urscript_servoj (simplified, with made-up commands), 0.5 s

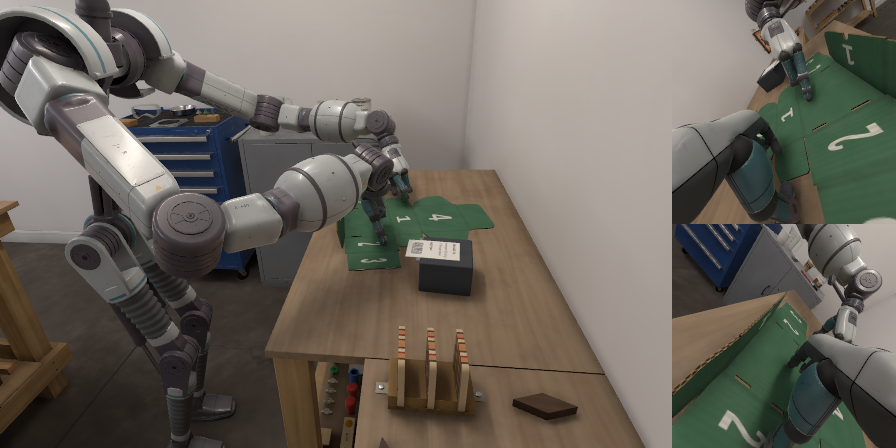R joints 59 36 -59 91 78 -58 -54, 700 -68 18, 24 0 -97, 2 100 0, 88, tips 22 -16 150, 22 129 153, 9 54 93. L joints 61 35 -54 74 87 -57 -60, 789 144 10, 18 -6 -98, -22 97 -10, 32, tips 24 -22 136, 24 -94 138, 9 -55 93. Torso joints 553. Base. Camera 584 -1106 559, -1 89 -45, 100 -2 -6
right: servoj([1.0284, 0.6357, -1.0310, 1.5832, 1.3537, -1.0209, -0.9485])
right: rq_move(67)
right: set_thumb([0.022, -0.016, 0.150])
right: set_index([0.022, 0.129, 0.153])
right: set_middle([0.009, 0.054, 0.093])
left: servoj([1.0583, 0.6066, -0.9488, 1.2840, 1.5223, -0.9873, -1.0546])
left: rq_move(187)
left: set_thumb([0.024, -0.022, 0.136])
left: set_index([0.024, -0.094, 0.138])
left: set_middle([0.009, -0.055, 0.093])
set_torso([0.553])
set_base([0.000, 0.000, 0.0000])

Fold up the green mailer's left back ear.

right: servoj([1.0293, 0.6209, -1.0506, 1.5524, 1.3369, -1.0288, -0.9639])
right: rq_move(99)
right: set_thumb([0.026, -0.008, 0.152])
right: set_index([0.028, 0.113, 0.157])
left: servoj([1.0626, 0.5959, -0.9457, 1.2623, 1.5240, -0.9881, -1.0701])
left: set_thumb([0.023, -0.022, 0.136])
set_torso([0.551])
set_base([0.000, 0.000, -0.0001])
